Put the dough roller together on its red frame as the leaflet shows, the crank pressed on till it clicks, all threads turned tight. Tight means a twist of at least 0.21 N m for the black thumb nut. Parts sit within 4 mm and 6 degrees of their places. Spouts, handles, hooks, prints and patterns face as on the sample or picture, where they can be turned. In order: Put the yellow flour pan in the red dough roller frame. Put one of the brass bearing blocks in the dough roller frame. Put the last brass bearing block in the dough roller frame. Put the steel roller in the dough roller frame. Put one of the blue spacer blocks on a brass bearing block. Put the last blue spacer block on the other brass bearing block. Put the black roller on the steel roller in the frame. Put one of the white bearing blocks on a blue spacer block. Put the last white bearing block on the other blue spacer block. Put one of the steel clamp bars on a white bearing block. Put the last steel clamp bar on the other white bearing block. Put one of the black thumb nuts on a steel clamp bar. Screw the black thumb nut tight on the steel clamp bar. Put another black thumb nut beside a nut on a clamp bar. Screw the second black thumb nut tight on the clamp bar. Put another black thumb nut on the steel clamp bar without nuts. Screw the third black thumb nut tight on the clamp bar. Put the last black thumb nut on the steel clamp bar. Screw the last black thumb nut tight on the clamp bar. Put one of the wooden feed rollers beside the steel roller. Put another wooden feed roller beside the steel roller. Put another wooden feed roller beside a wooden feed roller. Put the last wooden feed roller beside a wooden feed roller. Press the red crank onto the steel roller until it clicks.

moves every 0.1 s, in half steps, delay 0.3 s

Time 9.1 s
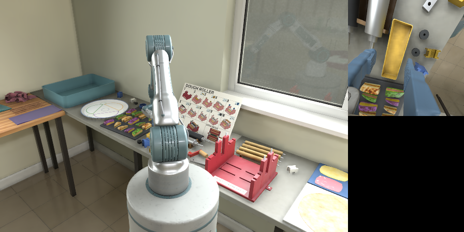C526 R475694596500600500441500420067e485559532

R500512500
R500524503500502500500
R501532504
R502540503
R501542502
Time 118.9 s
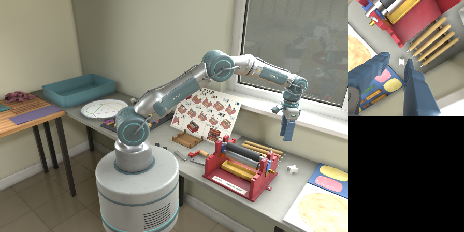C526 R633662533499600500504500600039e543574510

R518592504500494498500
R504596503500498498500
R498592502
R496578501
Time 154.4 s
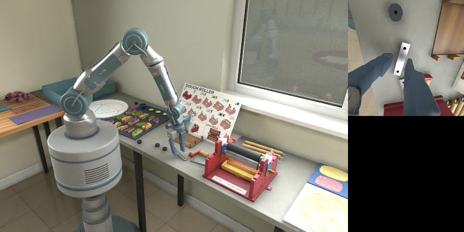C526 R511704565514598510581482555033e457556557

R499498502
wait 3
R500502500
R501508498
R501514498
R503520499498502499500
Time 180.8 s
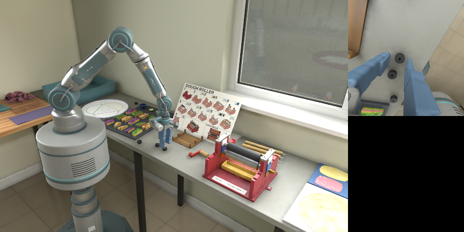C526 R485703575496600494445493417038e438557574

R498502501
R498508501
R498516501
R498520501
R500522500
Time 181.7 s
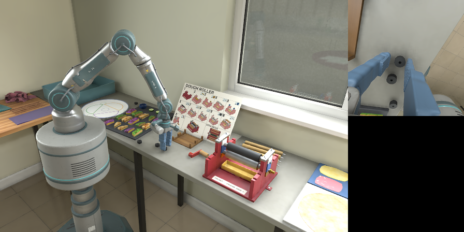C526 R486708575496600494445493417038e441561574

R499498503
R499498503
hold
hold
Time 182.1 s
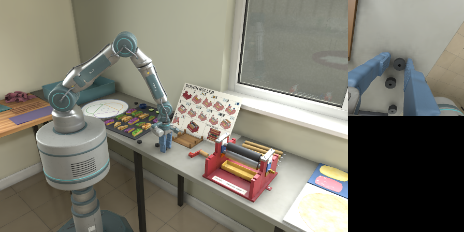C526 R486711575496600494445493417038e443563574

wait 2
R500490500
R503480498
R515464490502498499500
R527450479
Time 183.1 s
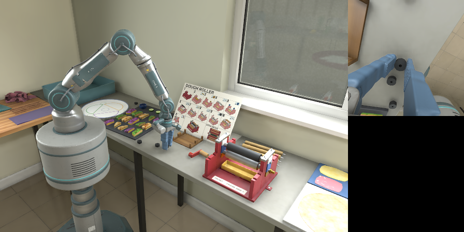C526 R490704573497600495446494416025e440559573

R574440449502496499500
R574440449501496497500
R577440449501496497500
R576440448501496497500
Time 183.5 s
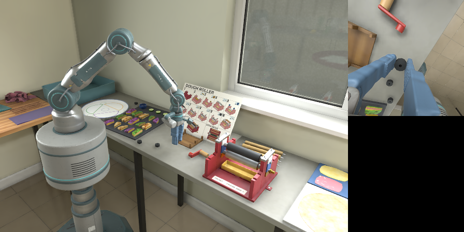C526 R505690563497600496449495414025e439558566

R576442449501496497500
R576442447501496497500
R576444448501496497500
R576446447501496497500
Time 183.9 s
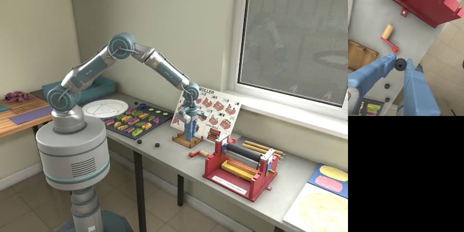C526 R522678551498600497451496413025e442562560

R574454451501496497500
R569464455501496497500
R555480463
R540494473499498498500
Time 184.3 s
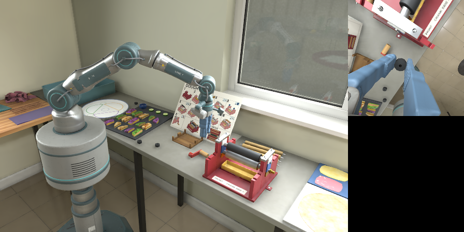C526 R539666540499600498454498411025e449573555

R520504486
R505508496
R497504499
R496504502
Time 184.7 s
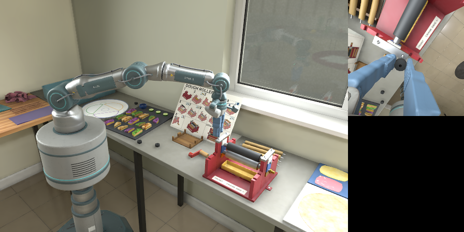C526 R552661531500600499456499410025e458595550

hold
hold
hold
hold
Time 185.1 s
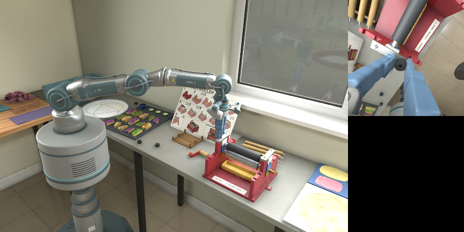C526 R553663530500600498456498410025e460601549

hold
R491500500502500499500
R489502501504500498500
R489502501
R494506501
R496512502
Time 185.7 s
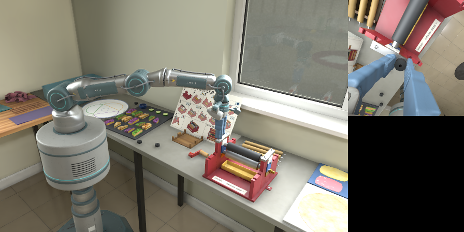C526 R553663530500600499456499410025e460600549

R496516502
R494512501
hold
R496498500
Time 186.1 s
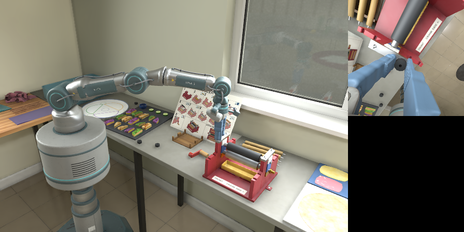C526 R553665530501600500456500410025e459598549

hold
R496498500502504499500
R492498502502532499500
R488498504502564499500
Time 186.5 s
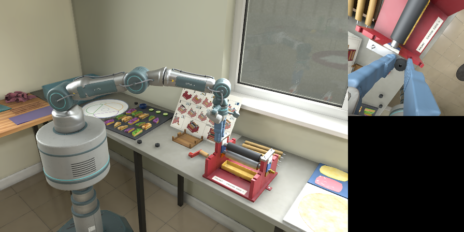C526 R553667531500600500456500410025e459598549

R486498508502590499500
R486498511500608500500
R487498512502614501500
R489498512502616501500
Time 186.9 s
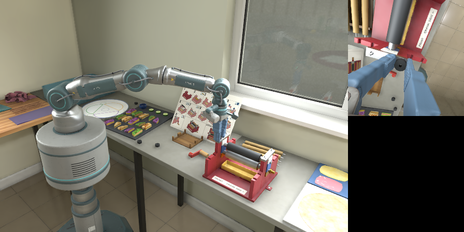C526 R552667531501600500430501429025e458595549

R492498512502616501500
R495498514502616500500
R498498512502616500500
R501498513502618499500
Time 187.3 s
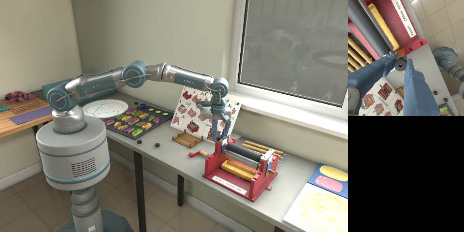C526 R551667534501600500400501506025e457591550

R502498511500618500500
R503498508500616500500
R505498508501616498500
R505498504501616498500
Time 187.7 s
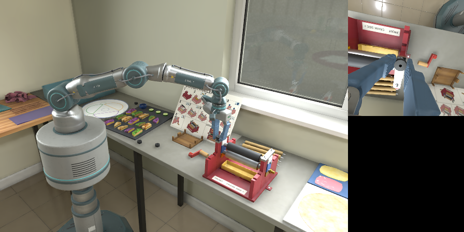C526 R552667536501600500440500580025e457592551

R506498501500618500500
R506498499502616500500
R503498497501606497500
R498498497501592497500e512562497
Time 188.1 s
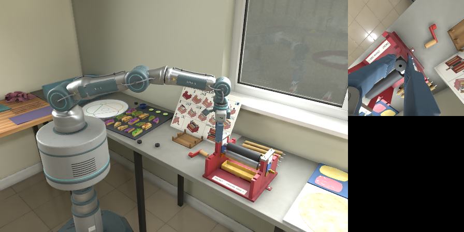C526 R554667537501600500522500597025e459597552

R496498498501562499500e509544498
hold
hold
hold
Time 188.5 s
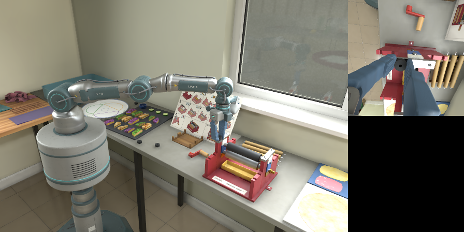C526 R556667536501600500582499557024e462609551

R491498504500500500510
R491498504500500500509
hold
hold
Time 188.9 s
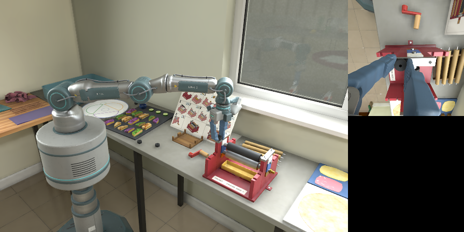C526 R556667535501600500585499553024e462610551

R492498502500498500500
R491496506500472500500
R493494512500440500500
R489494514498414499500
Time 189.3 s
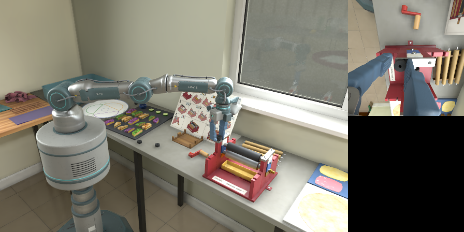C526 R556667536501600500585499553034e462611551

R483496511499396499500
R476492507500388500500
R477496503500386500500
R480498500500386500500
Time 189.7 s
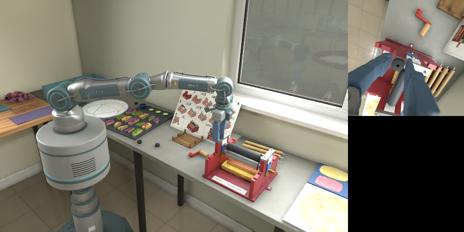C526 R556667538501600500549500587034e461606552

R480496495500386500500
R481496493500388500500
R482496491498388499500
R484498488498386499500
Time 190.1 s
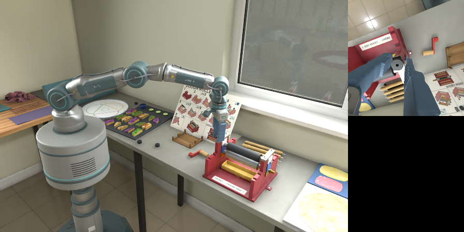C526 R552667538501600500466500594034e458592553

R489496486500386500500
R493496486500386500500
R496498486500388500500
R502498488498402500500
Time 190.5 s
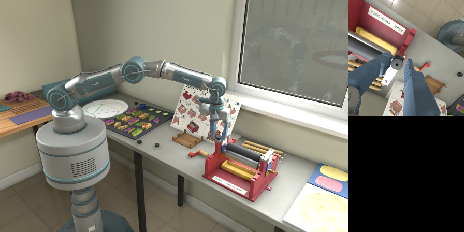C526 R549667535501600500407501536034e456587552

R503498492498420500481
R503496497500452500500
R498496499500482500500
hold
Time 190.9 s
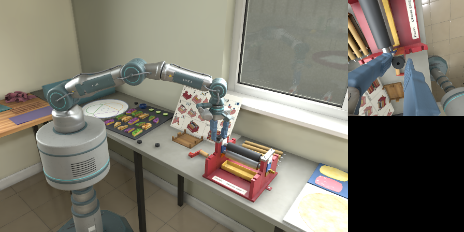C526 R550667533501600500408501460034e456588550

hold
hold
hold
hold
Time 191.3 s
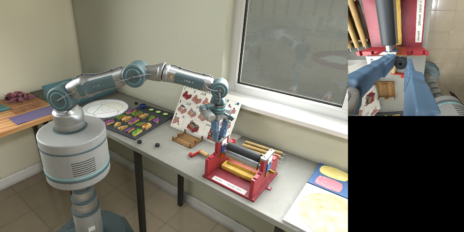C526 R551667532501600500415501447026e457590550

R492496502500532500500
R491496506500566500500
R491496509501592498500
R492496512501608498500
R494496511500614500500
R495496510502614500500
